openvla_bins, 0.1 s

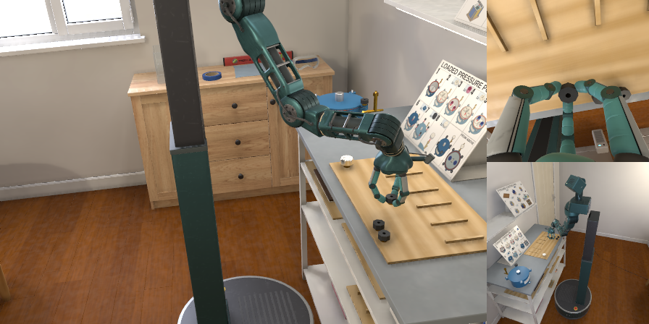R 405 99 1346, 8 89 45, -61 40 -68, 25, tips 0 -20 152, 19 11 152, -17 10 152. Base. Camera 782, -8 -89 -45

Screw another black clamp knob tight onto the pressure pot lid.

125 116 143 128 122 123 18 128 128 128 128 128 128 128 128 128 128 128 128
